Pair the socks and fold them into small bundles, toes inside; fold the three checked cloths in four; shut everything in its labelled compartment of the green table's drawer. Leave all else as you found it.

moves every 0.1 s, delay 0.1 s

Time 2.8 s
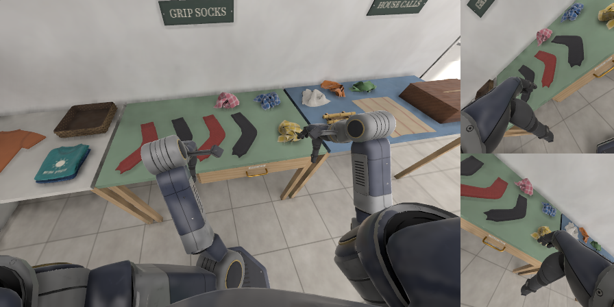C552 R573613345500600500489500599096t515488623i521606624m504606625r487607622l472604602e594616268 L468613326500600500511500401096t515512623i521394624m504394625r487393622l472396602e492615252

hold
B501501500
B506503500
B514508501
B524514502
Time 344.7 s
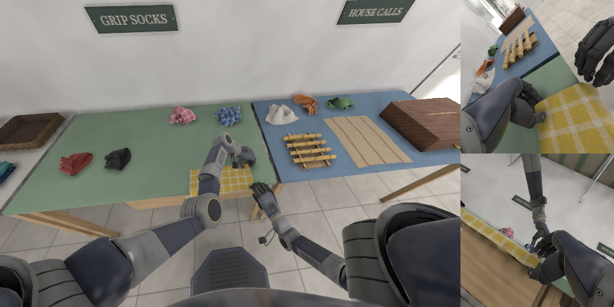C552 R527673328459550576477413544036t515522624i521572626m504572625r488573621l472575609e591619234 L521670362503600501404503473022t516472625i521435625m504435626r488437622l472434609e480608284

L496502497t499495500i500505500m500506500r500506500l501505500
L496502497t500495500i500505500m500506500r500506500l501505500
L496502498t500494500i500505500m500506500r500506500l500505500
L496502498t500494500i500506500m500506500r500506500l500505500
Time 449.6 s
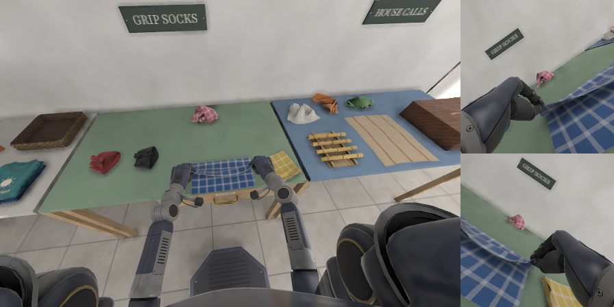C552 R525653351474579556479439576000t514544624i521550626m502548625r487547622l472549610e548630226 L456653343511579561499561421000t516459625i522450626m508449627r487453622l472451609e447630214

R502513489505501500500 L500512489505499501500
R502509492 L500509492503499501500
R501505496502500500500 L500505496
hold
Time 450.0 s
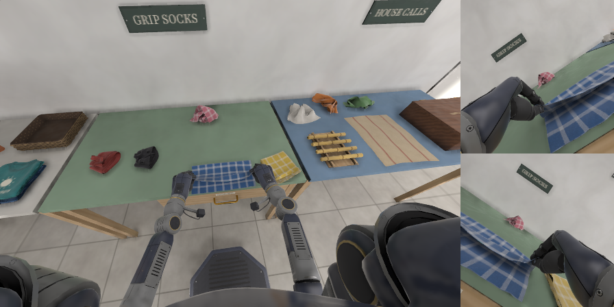C552 R526659346474575561480434572000t514544624i521550626m502548625r487547622l472549610e548628221 L457659338510574566499567425000t516459625i522450626m508449627r487453622l472451609e439628209

hold
hold
hold
hold
R500501497 L501501497501500500500
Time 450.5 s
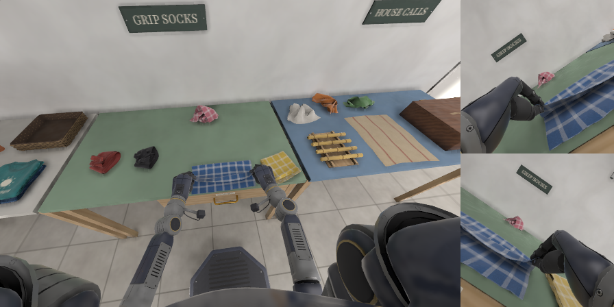C552 R526659346474574562480433572000t514544624i521550626m502548625r487547622l472549610e547628221 L456659338510574566499567425000t516459625i522450626m508449627r487453622l472451609e439628209

R500503495501500501500 L501503494502500500500
R500506492503499501500 L501506491503499500500
R501508491504499501500 L502507490504499501500
R501509490503500500500 L502508489504499501500
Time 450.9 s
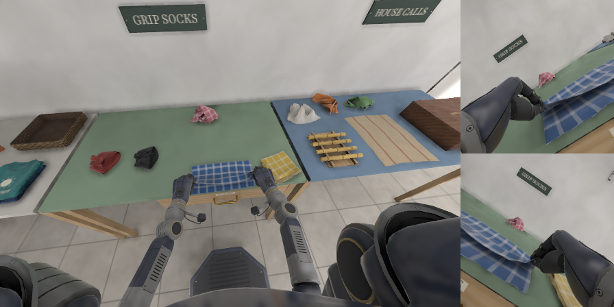C552 R526661344473572564480431570000t514544624i521550626m502548625r487547622l472549610e546627219 L457661335509572569499569428000t516459625i522450626m508449627r487453622l472451609e436627207

R501508490503500500500 L502509488503499500500e489496496
R501508490504500501500 L502509488503499500500e490497497
R501508491504500501500 L502509489504499500500e493497497
R500507493 L502506492503499500500e496498498
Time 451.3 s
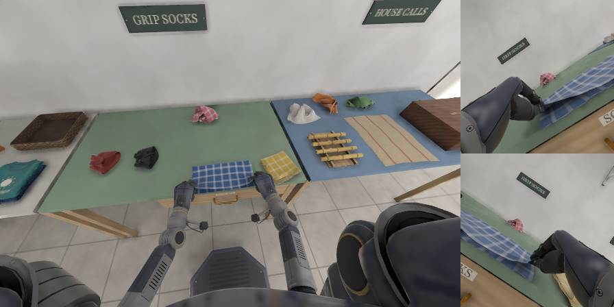C552 R527665340473568568481427566000t514544624i521550626m502548625r487547622l472549610e542626217 L457665331507569572500573431000t516459625i522450625m508450627r487453622l472451609e432625206

R501504495502500500500 L502504494502499501500e497499499
R501502497 L501502496
hold
hold
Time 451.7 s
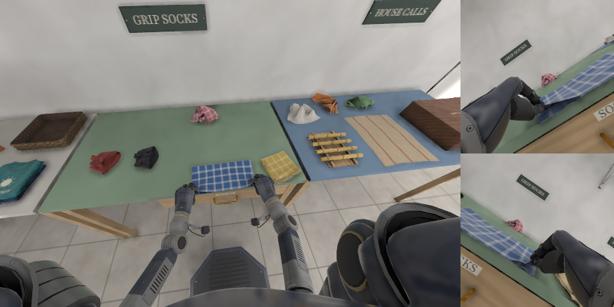C552 R527666339473567569481426564000t514544624i521550626m502548625r487547622l472549610e539625217 L458667329506567574500574433000t516459625i522450625m508450627r487453622l472451609e431625205

hold
R500499499498499500500t505530484i497481491r500501500 L500499499498500500500t503467483i497519491m497512493r500499500l500499500
R501498498496499499500t504516492i499492496m502499498r500508501l498507501e509499497 L500499498496500500500t502481491i499508496m496503496r499492501l498493501
R501498498496500499500t502493499i500509500m501513500r499517501l499516501 L500499498495500500500t500504498i500491500m496490499r499485501l498484501
R500499497496500499500t501480501i500517500m500521501r499519500l500523500 L501498498496500500500t499517500i500482501m496483499r500483500l500482501
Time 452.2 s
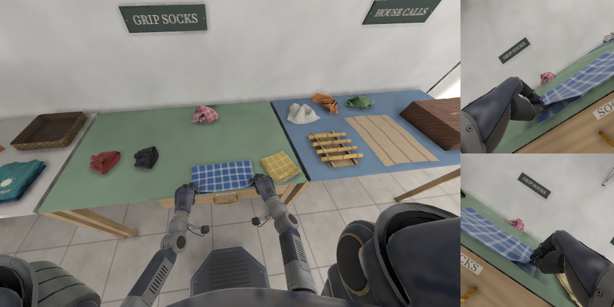C552 R527666338473570566480428567000t514544624i522552626m503550625r487551622l471553610e541625216 L458667328506570571500572430000t516459625i522449626m507448626r487449622l471447610e432624204

R500498497496500498500t501477501i499517500m501518500r501512499l501516499 L501498497496500499500t500520500i499481500m498484499l502484499
R501498498496500498500i499513500m501511500r501508499l502507499 L500497498496500500500t500516501m499489500r501492499
R501498498495500499500t500494500i499505500r501505500l501502499 L499498498495500500500t500505500i499495499r501494500l501495499
R501498498495500499500t499500500m500501500 L500498498495500500500
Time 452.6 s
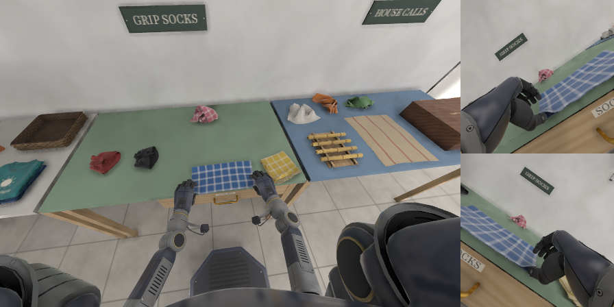C552 R527666337474574562478433571032t515523624i521570626m504570625r488568621l472571610e544625215 L458666327506574567500567426032t515477624i521430626m504431625r487433622l473429609e435624202

R501499498496500499500t500501500 L501499497495500500500
R501498498496500499500 L501498498496500500500t500499500
R501498498496500498500e513500498 L500498498496500500500
R500498498496500498500 L500498498496500500500
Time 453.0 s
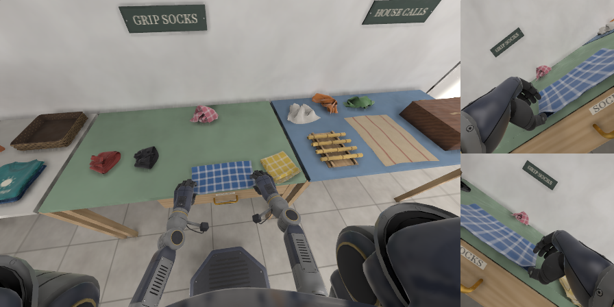C552 R528665337475579556477439576032t515523624i521570626m504570625r488571622l472572609e548625214 L458666326506579561500561421032t515477624i521430625m504430625r488430622l473427609e442624200

hold
hold
hold
hold
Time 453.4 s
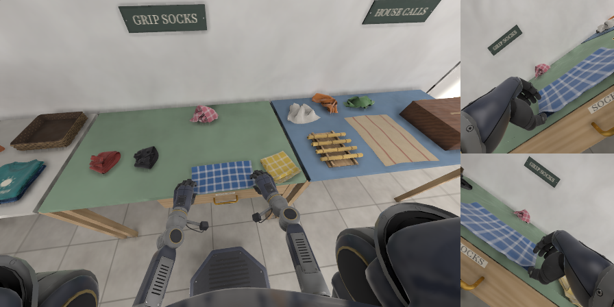C552 R528665336476581554476441577032t515523624i521570626m504570625r488571622l472572609e551625214 L458665326506580559500559419032t515476624i521430625m504430625r488430622l473427609e447623200

R501500496500501499500t500496500i500504500m500504500r500504500l500504500 L500500497500501500500t500507500i500493500m500493500r500492500l500493500
R502501493499501498500 L500501494501502501500
R502501492499501497500t500497500 L499502492502502503500t500506500
R500500492499501497500 L499503492502502503500
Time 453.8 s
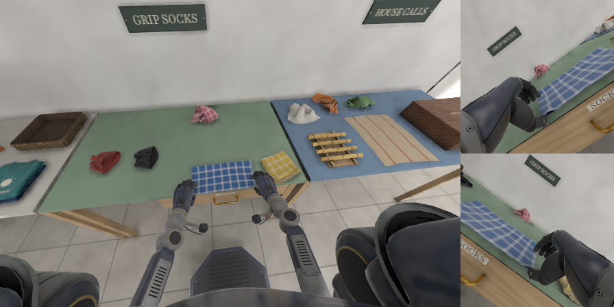C552 R528665334479582554476442578038t515520624i521574626m504574625r488574622l472576609e551624212 L458666324506580560498560420043t515482624i521424625m504424626r488423622l473421609e444623199

R499497495498498496500e503498498 L499504494503503503500
R498494500496495496500e502502504 L500505498503505502500
R495485504494492496500 L501506503504506501500
R493477507493489496500 L501507506504506500500
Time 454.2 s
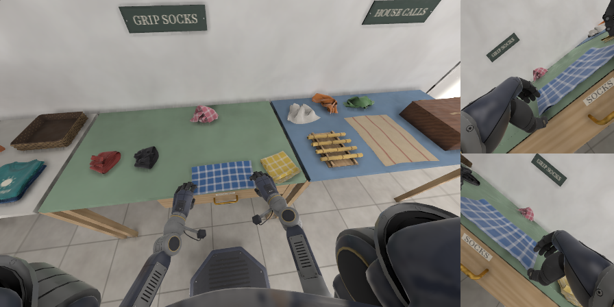C552 R527664333481585549469447579039t515520624i521574626m504574625r488574622l472576609e552623212 L458668323507578563491563423046t515483624i521423625m504423625r488422622l473421609e433622199

R491474509492488496500 L501507507504506499500
R488474510492488496500 L501506507505506499500
R487480511492488496500 L501505505504506499500
R485487511493488495500 L501505502503504500500
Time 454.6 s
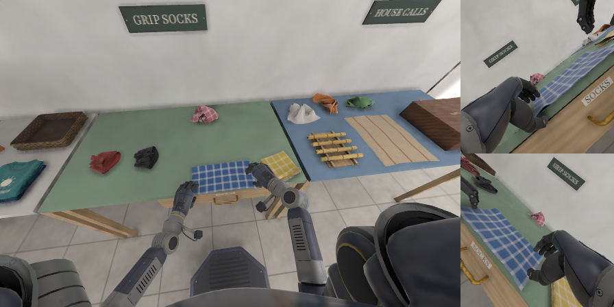C552 R523653337479591535452459578039t515520624i521574626m504574625r488575622l472576609e549629222 L458670326514573567485568429046t515483624i521423625m504423625r488422622l473421609e419622207

R480492510495487495500 L500505500502502500500
R476495511496487496500 L500505500501502500500
R472496512496487496500 L500505500
R468496512496486496500 L500504499
